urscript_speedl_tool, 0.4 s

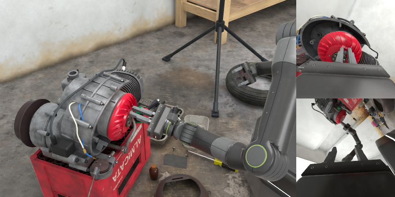R 391 802 1279, -63 -23 -74, 38 74 -56, 58. L -76 672 874, -90 -19 39, 43 -38 82, 13. Camera 1117, -2 58 82, 100 4 0

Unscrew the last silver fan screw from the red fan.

speedl(in_tool([0.000, 0.000, 0.000, 0.00, 0.00, 0.00]), a=5) # right
rq_move(120) # right
speedl(in_tool([-0.008, 0.016, -0.002, 0.00, 0.01, 2.00]), a=5) # left
rq_move(190) # left
